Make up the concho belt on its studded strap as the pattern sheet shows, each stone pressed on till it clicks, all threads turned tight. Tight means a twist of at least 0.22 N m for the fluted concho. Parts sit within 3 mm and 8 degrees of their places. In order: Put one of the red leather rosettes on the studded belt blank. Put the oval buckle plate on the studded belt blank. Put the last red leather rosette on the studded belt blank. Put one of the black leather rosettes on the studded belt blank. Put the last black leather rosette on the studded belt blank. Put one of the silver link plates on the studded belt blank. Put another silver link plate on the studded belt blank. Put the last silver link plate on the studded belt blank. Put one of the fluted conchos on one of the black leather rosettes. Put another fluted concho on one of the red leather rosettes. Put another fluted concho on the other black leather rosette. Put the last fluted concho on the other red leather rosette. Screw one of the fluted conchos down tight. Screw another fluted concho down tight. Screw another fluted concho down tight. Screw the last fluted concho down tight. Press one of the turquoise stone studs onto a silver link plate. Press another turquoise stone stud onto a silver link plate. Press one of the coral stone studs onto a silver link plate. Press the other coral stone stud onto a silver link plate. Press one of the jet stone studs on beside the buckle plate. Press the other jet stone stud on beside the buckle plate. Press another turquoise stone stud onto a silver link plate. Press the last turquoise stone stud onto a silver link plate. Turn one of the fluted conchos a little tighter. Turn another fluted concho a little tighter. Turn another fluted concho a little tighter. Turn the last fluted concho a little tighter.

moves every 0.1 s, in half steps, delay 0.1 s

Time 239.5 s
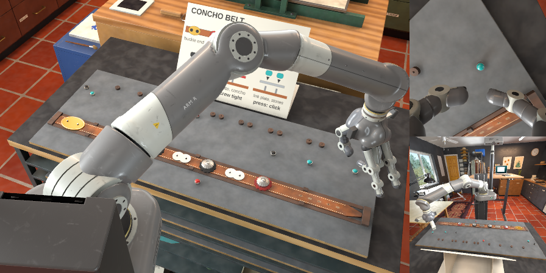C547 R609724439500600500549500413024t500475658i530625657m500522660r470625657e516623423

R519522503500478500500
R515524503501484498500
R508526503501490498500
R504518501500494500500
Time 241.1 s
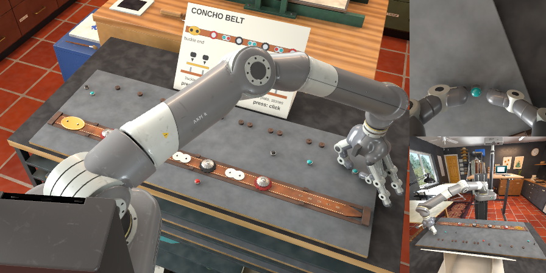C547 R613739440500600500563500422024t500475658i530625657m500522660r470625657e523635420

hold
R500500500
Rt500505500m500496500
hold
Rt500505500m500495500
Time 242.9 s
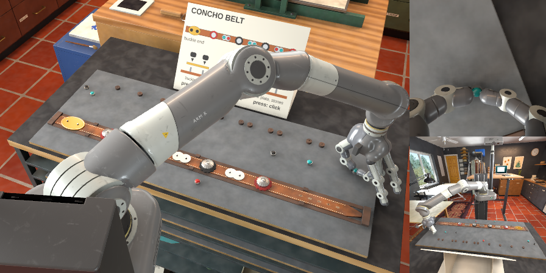C547 R614737440500600500563500422007t500482658i530616664m500513660r470615665e523634420

R497470501500498500500i500492505m500492496r500495503
R486462500500486500500t500506497i500493504r500493504
R467460500499470502500i500492505m500490495r500494504
R442466497500452500500i500492505r500493504
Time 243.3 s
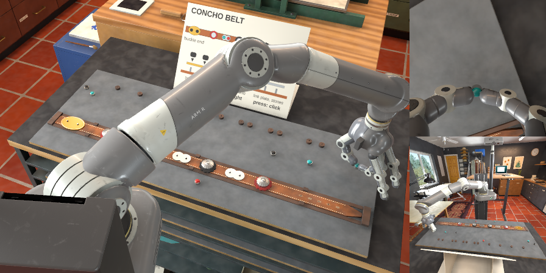C547 R612731439500600500566500425007t500482658i530606670m500513660r470608670e521628421

R421476496500434500500i500493504r500493504e445418514
R398486495499424502500
R381496495497420501500r500496502
R372500494497420501500
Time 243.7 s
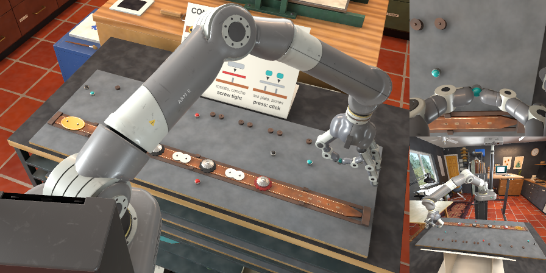C547 R596725439500600501593500463007t500482658i530598675m500513660r470600674e509610423

R370500493499420502500i500498501r500497501
R373500492499418502500
R373500492499418502500r500497501
R372498494499420502500
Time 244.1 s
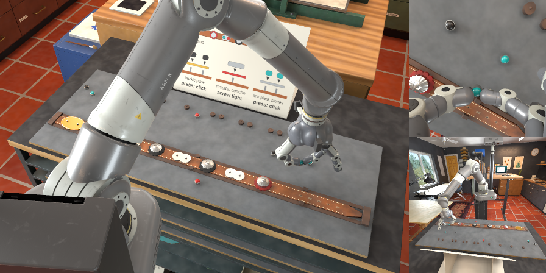C547 R568725437501600501597499525007t500482658i530596676m500513660r470597675e496590418

R376500495497420501500
R392506496497422501500
R412514495498430503500
R437524497498446503500
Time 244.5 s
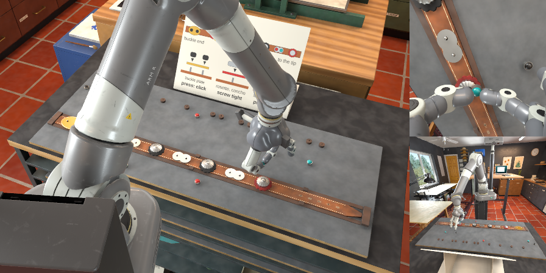C547 R541726436501600501564499577007t500482658i530596676m500513660r470595676e486578410

R458528498499464502500
R479520498499482502500
hold
R500500500
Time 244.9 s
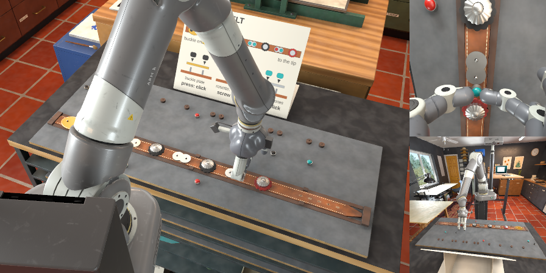C547 R531731435500600500538500592007t500482658i530596676m500513660r470595676e486577409

hold
R499500502
R493504503
R489510502
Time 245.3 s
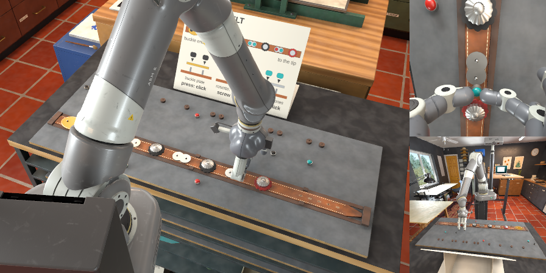C547 R531731435500600500539500592007t500482658i530596676m500513660r470595676e486578409

R489514502
R492514502
R494512501
R498510499501500498500
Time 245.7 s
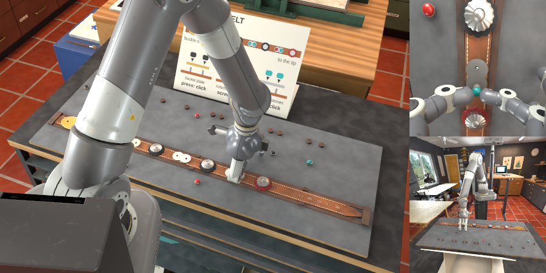C547 R528734436500600500539500592007t500482658i530596676m500513660r470595676e487579410

R500510500
R500512500
hold
hold
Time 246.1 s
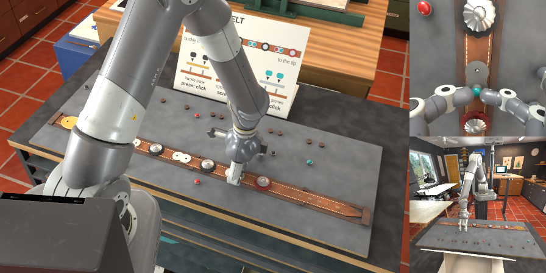C547 R529736436500600500539500592007t500482658i530596676m500513660r470595676e488580411

R500502500
hold
hold
R500506500
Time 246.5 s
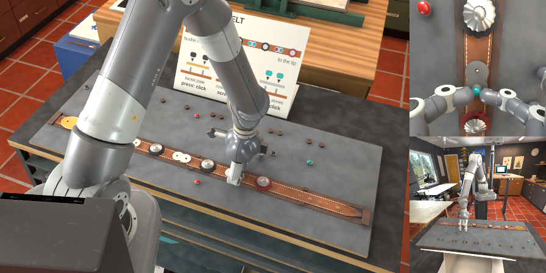C547 R529736436500600500539499592007t500482658i530596676m500513660r470595676e488580411

R500512500
R500514500
R500518500
R500520500
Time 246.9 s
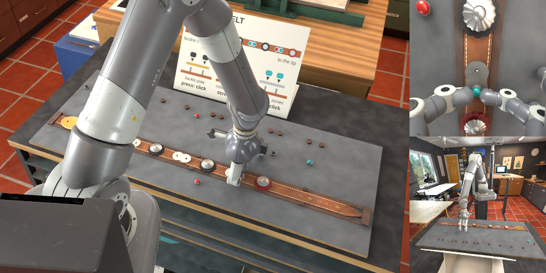C547 R529736436501600501539499592007t500482657i530596676m500513659r470595676e488580411

hold
hold
R499510502496500502500t500505498m500492497
R497504501t500502499m500497499
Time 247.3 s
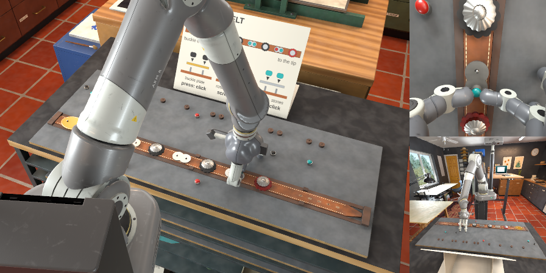C547 R529737436501600502538498592008t500482657i530596676m500513659r470595676e489580410

R498502499t500499500m500501500
R500500500t500498500m500502500
R499494502t500496500m500504500
R499488502t500495500m500505500
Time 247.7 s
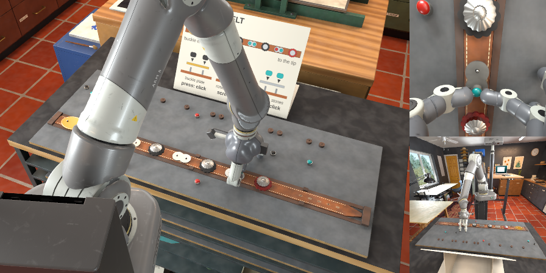C547 R529736436500600501539499592010t500481657i530596676m500514659r470595676e489580410

R500478500t500495500i500514492m500507500r500514492
R503470499i500520488r500517491
R515462503500508500500i500520487r500517490
R533458508500518500500t500499501i500515489m500502501r500514490
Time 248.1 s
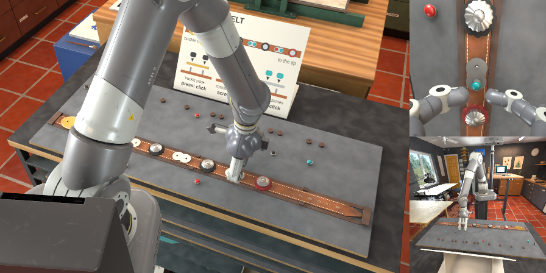C547 R529731436500600501539499592021t500476657i530611668m500521659r470609669e486578409

R556462513499530502500i500510492r500512490
R576468519499542502500r500509493
R600482526499546502500i500503497r500506496
R617496530500548500500
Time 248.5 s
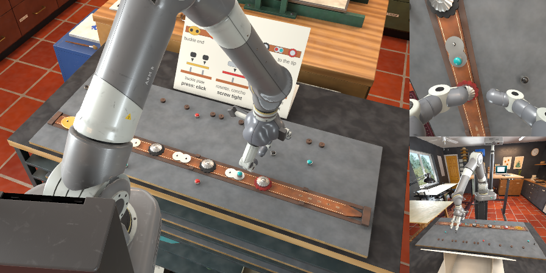C547 R543723439500600500562500579024t500475658i530623658m500522660r470623658e485577409

R624502530500550500500e546564543
R620504529501548498500i500501499
R605512526501546498500r500502498
R588524520501544498500
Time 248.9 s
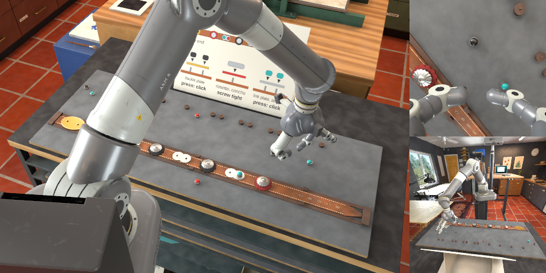C547 R569723446499600500586501551024t500475658i530624657m500522660r470623659e496591418

R562536515501534498500
R541538510501522498500
R520524506502512497500
hold
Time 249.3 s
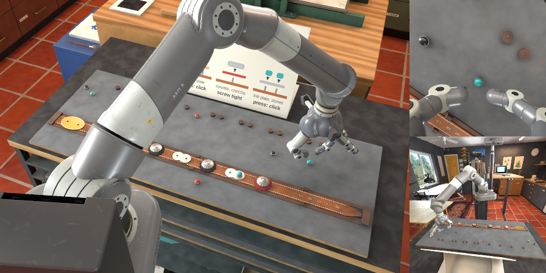C547 R582731449499600499596501529024t500475658i530624657m500522660r470623659e505605423

R498500499
hold
R500502500
R500514500
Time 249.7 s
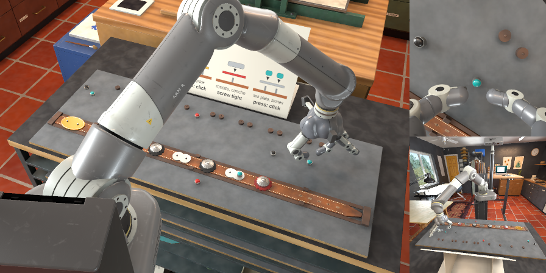C547 R582731449500600500596500529024t500475658i530624657m500522660r470623659e505605423

R499526497500498500500
R499530497
R501528498
R500520500
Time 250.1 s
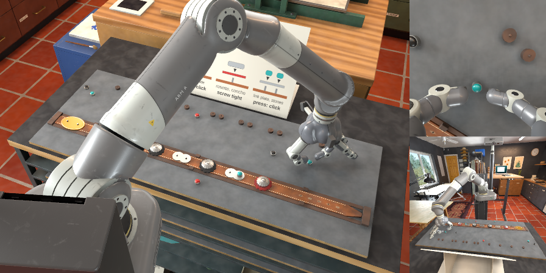C547 R582736449500600500595500530024t500475658i530624657m500522660r470623659e506608424

R499512502
R499506502
hold
hold
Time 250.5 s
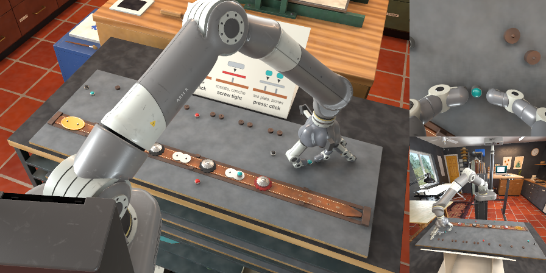C547 R582739449500600500596500530024t500475658i530624657m500522660r470623659e507610424

Rt500504500m500496500r500502498
Rt500505500m500495500
Rt500505500m500495500
Rt500504500m500495500
Rt500503500m500495500
Rt500503500m500495500
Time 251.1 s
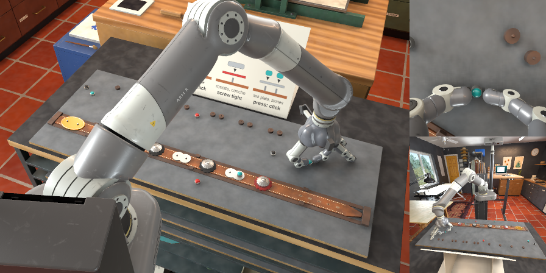C547 R582739449500600500595500530013t500480658i530624657m500517660r470622659e507610424

Rt500504500m500495500
Rt500500499m500499499
Rt500501498i500498502m500496497r500501499
Rt500502497i500495505m500495496r500499501
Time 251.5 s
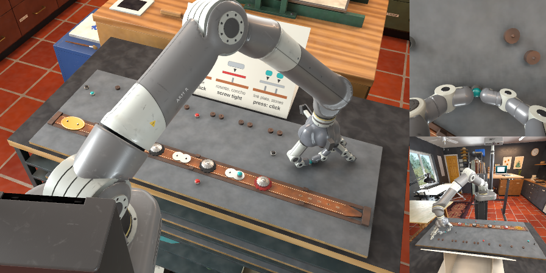C547 R582739449500600500595500530008t500482658i530624657m500513661r470622659e507609424

Rt500503498i500493506m500494497r500497502
R500496500t500504498i500492506r500496503
R500492500t500505498i500494505m500493497r500495504
R498486499i500492506r500492506
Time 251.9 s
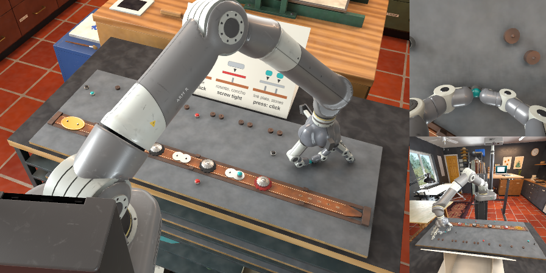C547 R582738449500600500595500530008t500481658i530616664m500513660r470618663e507609424

R498482499t500506497i500492505m500492496r500492506
R500474500i500495503m500491495r500493505
R500470500t500507497i500494504m500490495r500494504
R486468500500496500500i500492505r500495503
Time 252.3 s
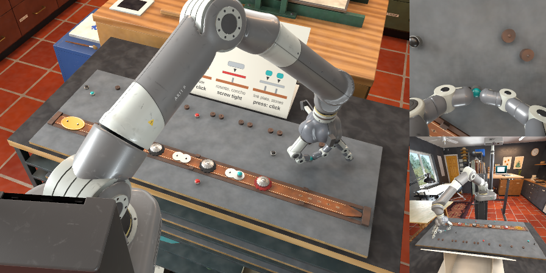C547 R582734449500600501595500530008t500482658i530609669m500513660r470609669e506607423

R467468500499488502500
R447468501499480502500i500496502r500496502
R427470502500476500500i500497501r500496502
R404482504500472500500i500497501r500495502
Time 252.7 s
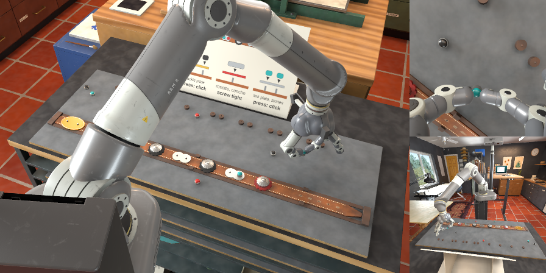C547 R573727449500600501592500540007t500482658i530601674m500513660r470604672e501599422

R387494504497470501500i500496502r500495502
R382500504497470501500i500496502r500495502
R382500504499470502500i500496502r500495502
R382500501499470502500
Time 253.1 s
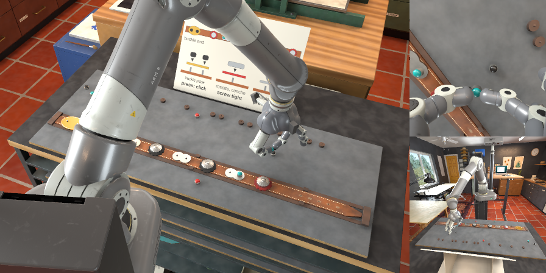C547 R548725450500600500580499560007t500482658i530597676m500513660r470598675e488587419

R382500504499470502500
R381500505499470502500e441468487
R382500504500470500500e441470487
R381500502500470500500
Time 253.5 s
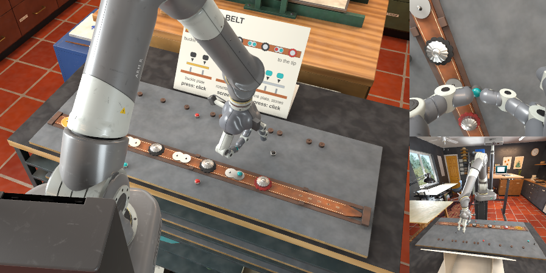C547 R522725450500600501564499577007t500482658i530595677m500513660r470595676e475578415

R384500502499470502500
R401510501499470502500
R420520502499472502500
R441526502499480502500
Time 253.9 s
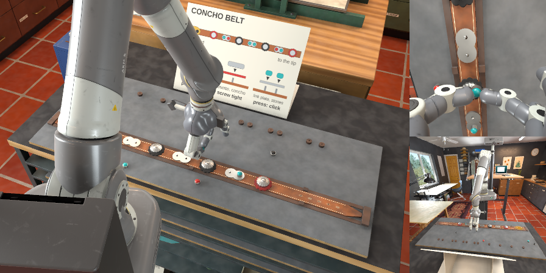C547 R499727450501600501545499589007t500482658i530595677m500513660r470595676e465573412

R460524502499486502500
R480514501
hold
hold
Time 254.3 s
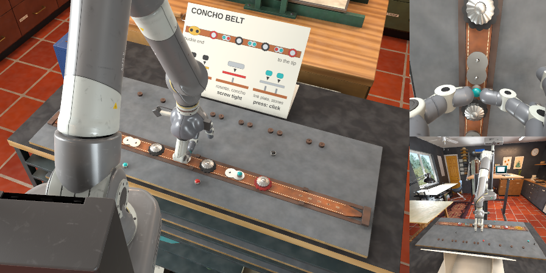C547 R491731451500600500537500593007t500482658i530595677m500513660r470595676e462574414

hold
R492506502
R486510503
R488514504
